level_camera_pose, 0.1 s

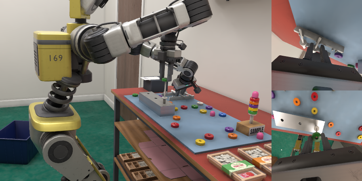R 136 217 1087, 0 100 -1, 72 0 -69, 29. L 246 346 1333, -6 74 67, -90 24 -35, 22. Base. Camera 386, 1 25 97, 100 -4 0
R534554522500600499572500431029 L561587583494574567410524465022 B500500500

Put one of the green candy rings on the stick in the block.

R534559522500600499572499431024 L562588584494574567410524465022
